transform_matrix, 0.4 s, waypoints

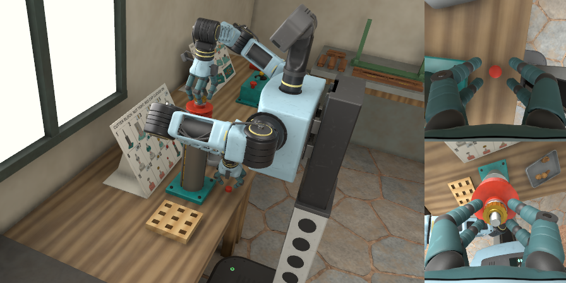R 339 -16 394, 0 0 -100, -25 -97 0, 35, tips 18 -25 131, 19 26 131, -19 25 131, -19 -26 131. L 207 -74 53, 4 -42 -91, -99 -11 0, 39, tips 19 27 131, 19 -27 131, -19 -28 131, -19 27 131. Base. Camera -81 1073 954, 26 -80 -53, -92 -37 11
right matrix: 0.968 -0.252 0.001 0.339 -0.252 -0.968 -0.003 -0.016 0.002 0.003 -1.000 0.394; gripper: 0.035; thumb: 0.018 -0.025 0.131; index: 0.019 0.026 0.131; middle: -0.019 0.025 0.131; ring: -0.019 -0.026 0.131
left matrix: 0.096 -0.994 0.043 0.207 -0.903 -0.105 -0.417 -0.074 0.420 0.001 -0.908 0.053; gripper: 0.039; thumb: 0.019 0.027 0.131; index: 0.019 -0.027 0.131; middle: -0.019 -0.028 0.131; ring: -0.019 0.027 0.131
base: 0.000 0.000 0.000

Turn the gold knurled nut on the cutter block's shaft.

right matrix: 0.963 -0.269 -0.001 0.339 -0.269 -0.963 -0.003 -0.016 0.000 0.003 -1.000 0.394; gripper: 0.029; thumb: 0.018 -0.020 0.132; index: 0.019 0.020 0.131; middle: -0.019 0.018 0.131; ring: -0.019 -0.020 0.131
left matrix: 0.096 -0.994 0.043 0.207 -0.903 -0.105 -0.417 -0.075 0.419 0.001 -0.908 0.053; thumb: 0.019 0.028 0.131; ring: -0.019 0.028 0.131
